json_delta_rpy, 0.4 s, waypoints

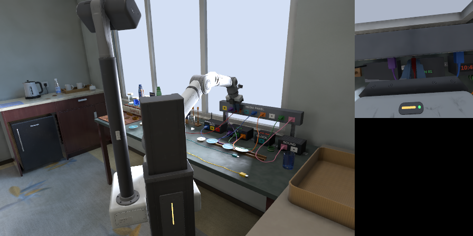R 558 -630 182, 19 -32 -93, -85 -52 0, 12. Base. Camera -815 88 615, 93 -19 -30, -22 -97 -6

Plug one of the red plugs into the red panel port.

{"arm": {"position": {"x": 8.2, "y": -15.4, "z": -1.1}, "rotation": {"roll": -0.9, "pitch": -0.9, "yaw": 0.0}, "grip": 0.00}, "base": {"forward": -0.1, "left": 0.0, "turn_left": 0.0}}
